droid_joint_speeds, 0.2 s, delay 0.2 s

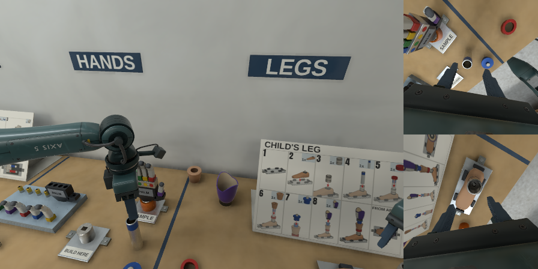R joints 101 71 -108 108 -90 82 89, 421 -364 155, 1 -2 -100, -80 -60 1, 71. L joints 98 58 -100 112 -87 87 -6, 423 256 183, -1 1 -100, -86 -50 0, 57. Torso joints 395. Base. Camera 119 17 571, 87 16 -47, 19 -98 0

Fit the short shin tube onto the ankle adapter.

[0.23, -0.04, -0.22, 0.01, 0.10, -0.01, -0.21, 0.34, -0.04, 0.02, -0.03, -0.02, -0.04, -0.06, -0.04, 0.49, -0.008, 0.000, 0.000, 0.00]
